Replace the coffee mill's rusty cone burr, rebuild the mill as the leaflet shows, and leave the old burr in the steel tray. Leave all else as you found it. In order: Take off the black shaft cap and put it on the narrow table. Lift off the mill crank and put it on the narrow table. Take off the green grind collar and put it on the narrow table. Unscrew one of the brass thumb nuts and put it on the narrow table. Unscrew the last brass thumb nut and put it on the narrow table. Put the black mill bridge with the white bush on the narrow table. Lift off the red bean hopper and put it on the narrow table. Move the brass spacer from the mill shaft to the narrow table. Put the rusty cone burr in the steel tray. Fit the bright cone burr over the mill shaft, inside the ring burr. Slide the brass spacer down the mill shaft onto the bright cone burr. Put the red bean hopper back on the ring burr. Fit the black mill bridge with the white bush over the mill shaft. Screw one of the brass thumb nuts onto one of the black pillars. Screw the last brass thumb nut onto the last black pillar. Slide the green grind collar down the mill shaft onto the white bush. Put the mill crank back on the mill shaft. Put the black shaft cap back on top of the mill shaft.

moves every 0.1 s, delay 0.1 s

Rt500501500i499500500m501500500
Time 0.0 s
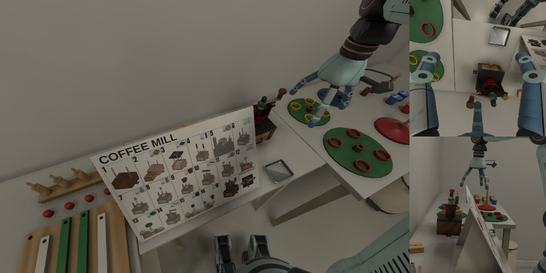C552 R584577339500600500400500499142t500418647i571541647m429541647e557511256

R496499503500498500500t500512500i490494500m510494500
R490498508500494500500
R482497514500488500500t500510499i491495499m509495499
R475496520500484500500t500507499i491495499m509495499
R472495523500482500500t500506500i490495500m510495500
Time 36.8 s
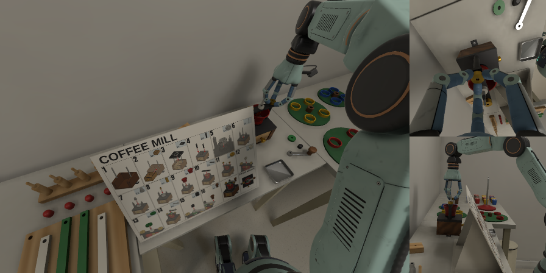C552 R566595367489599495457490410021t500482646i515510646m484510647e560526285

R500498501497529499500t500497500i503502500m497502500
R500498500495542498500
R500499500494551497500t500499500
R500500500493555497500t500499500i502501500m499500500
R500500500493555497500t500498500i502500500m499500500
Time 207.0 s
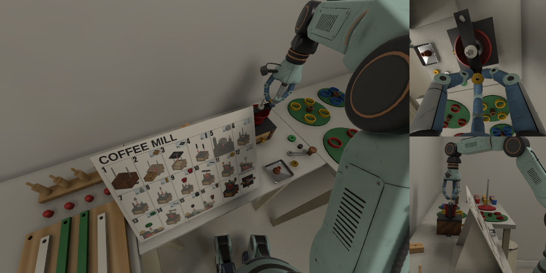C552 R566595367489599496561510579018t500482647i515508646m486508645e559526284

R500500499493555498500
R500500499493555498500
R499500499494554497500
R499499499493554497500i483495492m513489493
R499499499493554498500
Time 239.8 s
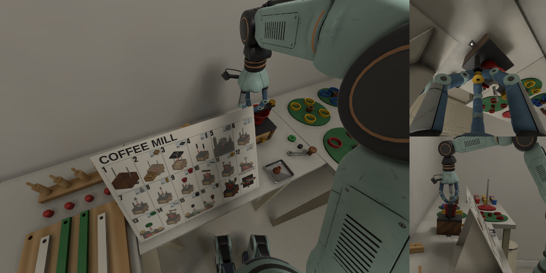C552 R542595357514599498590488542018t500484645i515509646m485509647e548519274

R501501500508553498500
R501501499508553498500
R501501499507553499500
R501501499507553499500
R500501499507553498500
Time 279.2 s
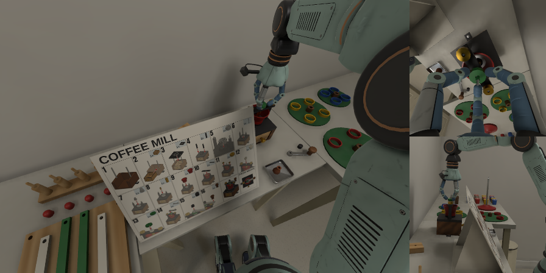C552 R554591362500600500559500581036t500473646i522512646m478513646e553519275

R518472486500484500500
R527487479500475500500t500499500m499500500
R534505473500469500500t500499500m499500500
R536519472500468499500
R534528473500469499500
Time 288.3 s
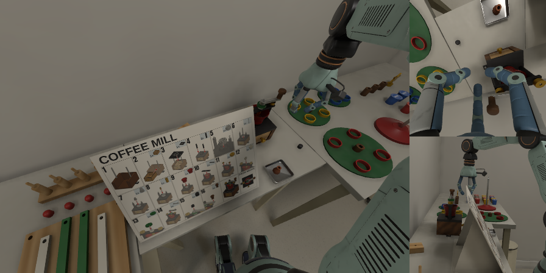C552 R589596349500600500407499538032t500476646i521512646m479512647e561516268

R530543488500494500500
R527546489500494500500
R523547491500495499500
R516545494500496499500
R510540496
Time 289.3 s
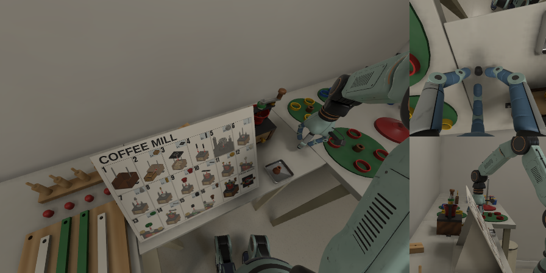C552 R604630343500600500404500528032t500476646i521512646m479512647e569522277

hold
hold
R499506500t500504500i496498500m504497500
R498511500
R499512500t500504500m504497500
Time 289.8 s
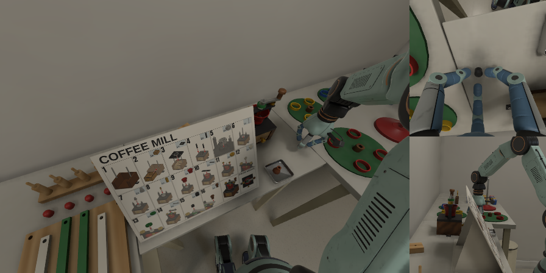C552 R603632343500600500404500528027t500479646i519511646m481511647e570523278

R499509500t500504500i496498500m505497500
Rt500504500i496498500m505498500
R500501500t500504500i496498500m505498500
Rt500504500i496498500m505497500
Rt500504500i496498500m505497500
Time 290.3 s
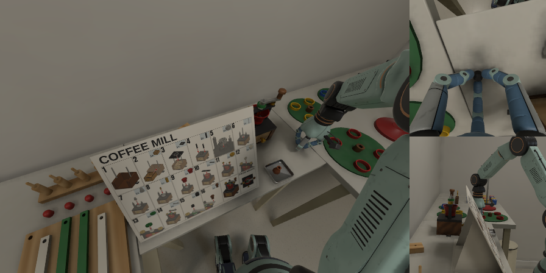C552 R603635343500600500404500528015t500484647i514508647m487508648e570524279

Rt500503499i496497498m505497497
Rt500508495i489493493m512493492
R500500500t500513492i482490488m518489487
R500498500t500514492i482490488
R500492500i483491489
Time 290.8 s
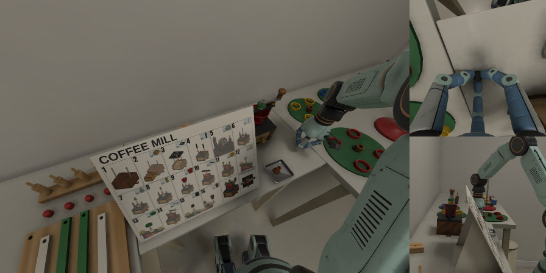C552 R603634343500600500404500528012t500485646i513507646m489507646e570523279

R499485500
R495471502i483491490
R490458505500502500500
R482452508500504500500
R476453509500505500500
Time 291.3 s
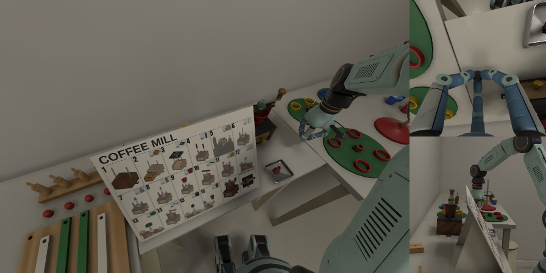C552 R599617345500600501405500531012t500485646i513507646m489507646e566519273

R471454511500506500500
R469456513499507501500
R467459514499508501500
R464461515500508500500
R462463515500508500500
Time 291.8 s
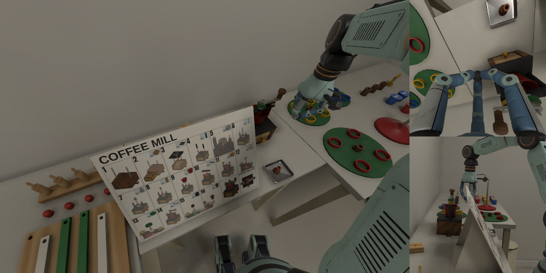C552 R579591353501600500410500545012t500485646i513507646m489507646e559516269

R460465516500509501500
R458470517500510501500
R458477517500510500500
R463491515500508500500
R470505512500506501500
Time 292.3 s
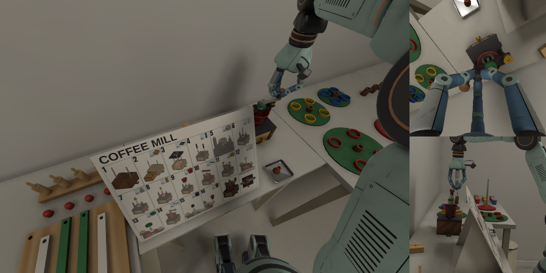C552 R557579361501600500419501559012t500485646i513507646m489507646e554518274

R483513506
R494513502500501501500
R499508500
R500504500
hold
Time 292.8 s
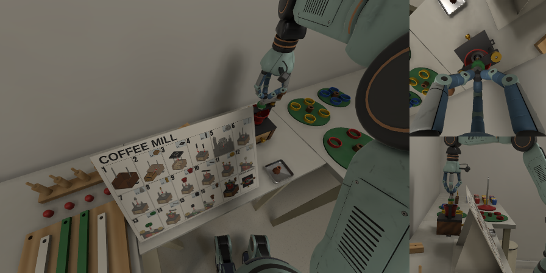C552 R554584362500600500421500561012t500485646i513507646m489507646e553519276

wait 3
R499501501
R499502501
R500503500i484490490m516489489
R500504500
R500504500
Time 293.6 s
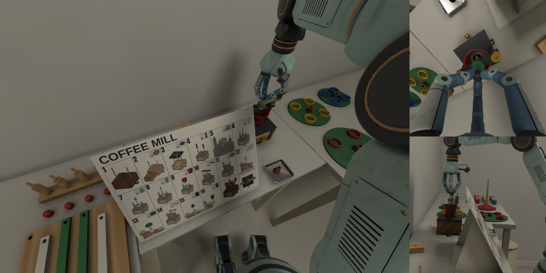C552 R554585362500600500420500561012t500485646i513507646m489506646e553520276

R500504500
R500504500
R500503500
hold
hold
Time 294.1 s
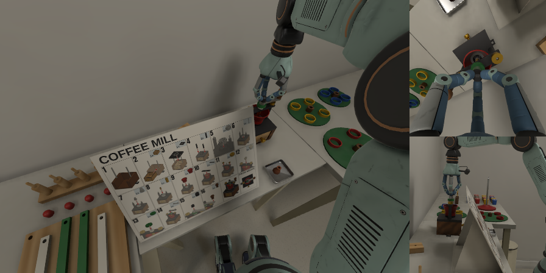C552 R554587362500600500420500561012t500485646i513507646m489506646e553520276

R500501500t500511495i488493493m512492492
Rt500504499i496497498m504497498
Rt500499500i501500500m499500500
R500501500t500497500i503501500m497501500
Rt500496500i503502500m497502500
R500500500
R500494500t500499500m496502500
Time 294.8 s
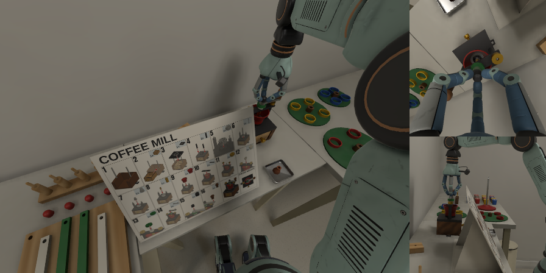C552 R554587362500600500420500561019t500481646i516508646m486508646e553520276

R500488499t500499500i501501500m497502500
R500487499
R500491499i501501500
R500495500m499501500
Rt500499500
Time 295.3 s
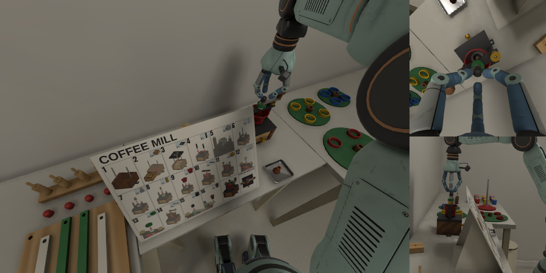C552 R554582362500600500420500561024t500480646i517510646m483510646e553519275

hold
hold
Rt500504500i497498500m504498500
hold
Rt500504500m504498500
Rt500504500i497498500m504497500
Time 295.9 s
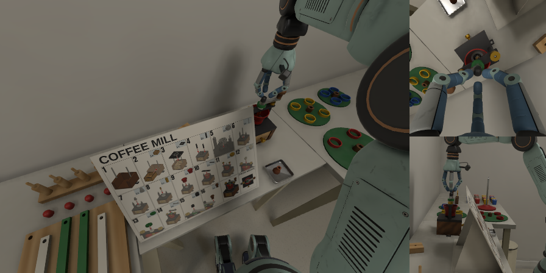C552 R554582362500600500420500561017t500483646i515508646m486509646e553519275

Rt500504500i497498500m504497500
Rt500504500i497498500m504497500
Rt500504500i496498500m504498500
Rt500504500m504498500
Rt500504500i496498500m504498500
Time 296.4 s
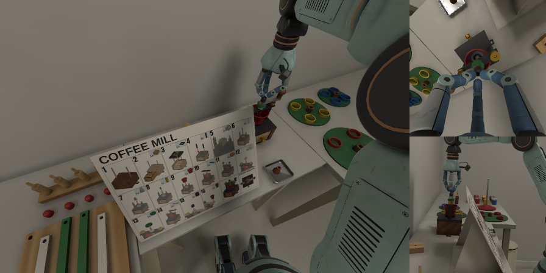C552 R554582362500600500420500561005t500490646i510506646m491505647e553519275

Rt500504500i496498500m504497500
Rt500504500i496498500m504497500
Rt500505500i496498500m504498500
Ri496498500
R500502500t500504498i495497498m506496497
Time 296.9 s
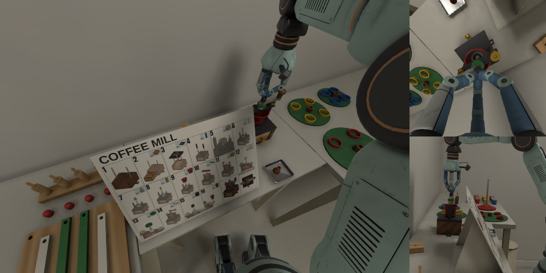C552 R554582362500600500420500561000t500493648i507505648m494504648e553519275

R500503500t500505497i494496496m508495495
R500504500
R500505500t500506498i494497497m507496496
R500506500
R500507500t500508496i491495495m510494494
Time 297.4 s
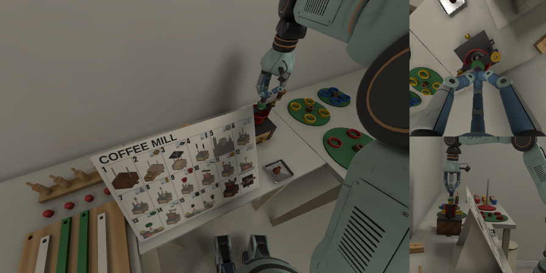C552 R554584362500600500420500561000t500494647i507504647m494504648e553519275

R500510500
R500512500
R500514500
R500515500
R500516500
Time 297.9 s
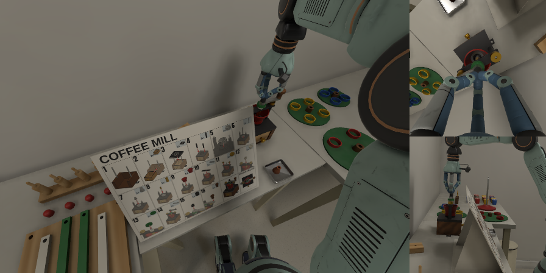C552 R554584362500600502420499561000t500494647i507505647m494504647e553519275

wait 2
R500506500t500503498i494496497m507495496
R500496500t500489500i507503499m494503499
R501486499t500474501i521511500m479511500
R503476495t500473500i525515500m474515500
R508473481t500479499
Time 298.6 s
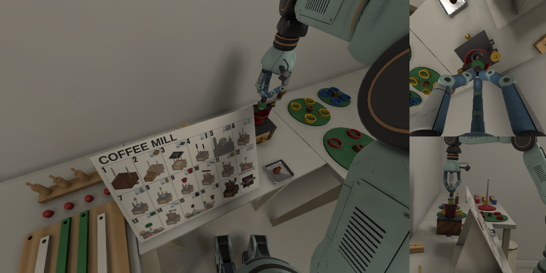C552 R555578361500600500420500561036t500472647i522513647m479512647e553519274

R514473468t500490499
R517477462
R516484464
R512491474
R508495483
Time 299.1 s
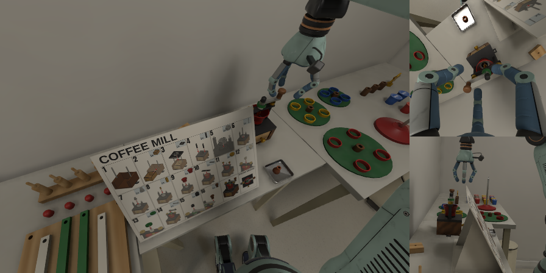C552 R562568344500600501420499561059t500462647i533519646m468519647e554511257

R503498493
hold
hold
R500501500
hold
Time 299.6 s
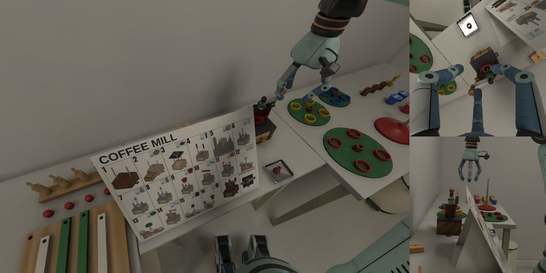C552 R563567342500600500420500561059t500462647i533519646m468519647e554511255

hold
hold
hold
hold
hold
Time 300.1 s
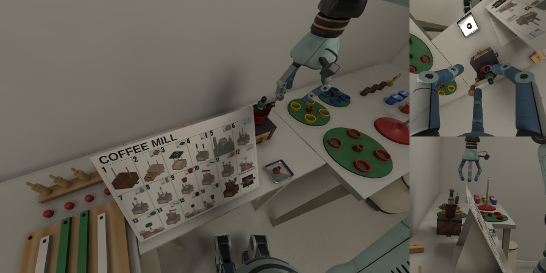C552 R563568342500600500420500561059t500462647i533519646m468519647e554511256

hold
hold
hold
hold
hold
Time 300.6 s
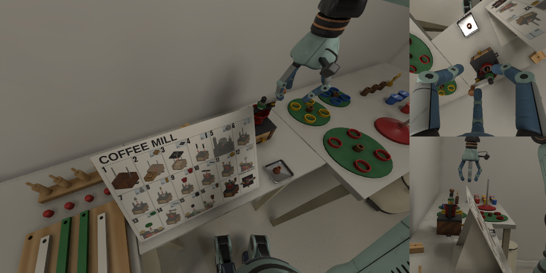C552 R563568342500600500420500561059t500462647i533519646m468519647e554511256

done
